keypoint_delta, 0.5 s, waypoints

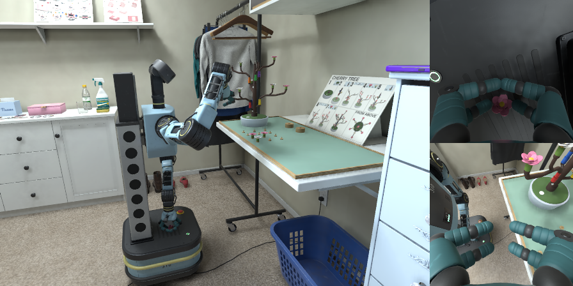R 20 190 1288, -2 71 71, 100 0 3, 21, tips 19 -18 109, 19 19 109, -19 18 109, -19 -19 109. L -282 921 1332, 0 100 -8, -100 0 5, 0, tips 19 5 108, 19 -7 109, -19 -22 109, -19 24 109. Base. Camera 1168, -1 29 96, 100 3 0

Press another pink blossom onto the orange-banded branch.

R500500500495500500504500500t500500500i500500500m500500500r500500500 L501489500t500499499i500502499m500503499r500497498 B500500500
